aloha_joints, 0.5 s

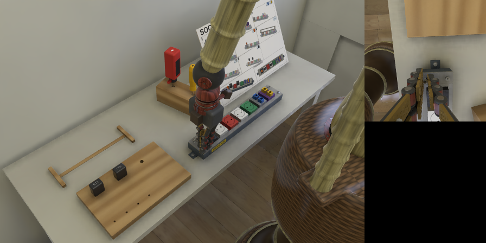R joints -45 10 51 105 -1 14 -61, 318 282 65, 1 0 -100, 96 28 1, 8. Torso joints 260. Base. Camera -268 649 879, 62 -31 -72, -44 -90 0
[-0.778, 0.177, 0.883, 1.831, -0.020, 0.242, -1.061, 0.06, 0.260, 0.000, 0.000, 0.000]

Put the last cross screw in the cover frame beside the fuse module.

[-0.761, 0.193, 0.889, 1.820, 0.028, 0.227, -1.125, 0.00, 0.260, 0.000, 0.000, 0.000]
